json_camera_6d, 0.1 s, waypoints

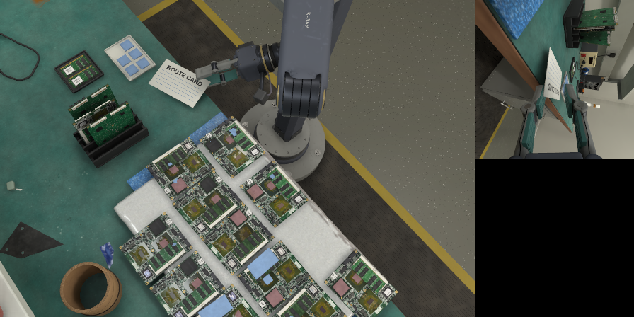R -74 -186 1037, -94 24 23, -30 -30 -90, 30. Camera 925, 4 -37 -93
{"arm": {"position": [-0.074, -0.186, 1.037], "rotation": [0.148, 0.921, -0.360, -0.303, -0.304, -0.903], "gripper": 0.030}}

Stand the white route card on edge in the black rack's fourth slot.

{"arm": {"position": [-0.077, -0.194, 1.016], "rotation": [0.146, 0.919, -0.366, -0.306, -0.310, -0.900], "gripper": 0.000}}
